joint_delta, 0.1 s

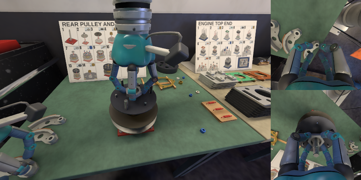R joints 101 31 -98 111 -85 64 -160, 345 -40 127, 0 0 -100, 21 98 0, 36, tips 0 -24 123, 25 0 123, 0 26 123, -25 0 123. L joints 101 46 -132 140 -123 44 9, 246 212 45, -2 0 -100, -37 -93 1, 26, tips 0 19 123, 20 0 123, 0 -20 123, -19 0 123. Torso joints 465. Base. Head -9 38. Camera 162 -14 271, 78 -13 -62, -16 -99 0

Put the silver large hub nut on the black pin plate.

R496497497499494497503485t500507497i489500496m500489496r511500496 L500500500500500500500501t500500500i500500500m500500500r500500500 B500500500
